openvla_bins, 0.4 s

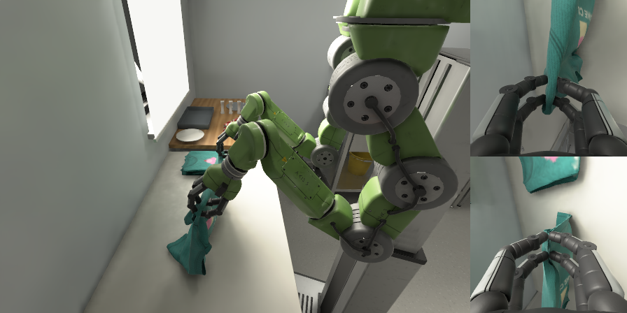R -49 -16 937, -53 68 50, 84 50 20, 0, tips 18 -7 144, 18 7 145, -18 8 145, -18 -7 144. L -93 132 601, -56 66 49, 82 54 21, 0, tips 19 8 145, 18 -8 144, -18 -9 144, -18 7 144. Base. Camera 711, 1 -85 -53

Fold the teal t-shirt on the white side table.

157 154 141 127 134 118 0 128 128 128 128 128 128 128 128 128 128 128 128 156 152 139 126 135 117 0 128 128 128 128 128 128 128 128 128 128 128 128 128 128 128
